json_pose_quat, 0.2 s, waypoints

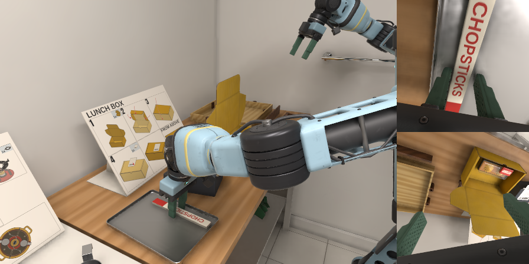R 447 -288 1237, 33 27 -90, -64 77 0, 110. L 549 388 868, 13 1 -99, -1 100 1, 33. Base. Camera 114 882 1381, 54 -75 -38, -82 -58 -2
{"right": {"position": [0.447, -0.288, 1.237], "rotation": [0.206, -0.332, 0.918, 0.074], "gripper": 0.110}, "left": {"position": [0.549, 0.388, 0.868], "rotation": [0.066, -0.003, 0.998, 0.003], "gripper": 0.033}, "base": [0.000, 0.000, 0.000]}

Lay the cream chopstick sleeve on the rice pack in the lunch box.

{"left": {"gripper": 0.000}}
